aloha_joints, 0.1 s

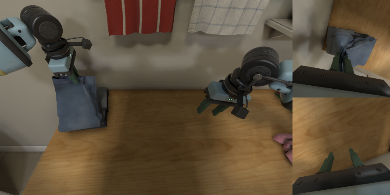R joints 111 54 -84 113 -94 78 -121, 501 -216 149, 17 20 -96, -1 98 21, 49. L joints 116 42 -80 86 80 -92 -40, 614 267 204, 22 2 -98, -97 -13 -22, 12. Torso joints 414. Base. Head 0 45. Camera 192 0 523, 71 0 -71, 0 -100 0
[2.028, 0.725, -1.395, 1.493, 1.391, -1.604, -0.691, 0.11, 1.945, 0.947, -1.463, 1.969, -1.632, 1.364, -2.108, 0.45, 0.414, 0.000, 0.000, 0.000, -0.001, 0.784]

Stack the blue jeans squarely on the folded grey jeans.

[2.010, 0.688, -1.401, 1.406, 1.378, -1.581, -0.739, 0.07, 1.945, 0.947, -1.463, 1.969, -1.632, 1.363, -2.108, 0.45, 0.414, 0.000, 0.000, 0.000, -0.001, 0.783]
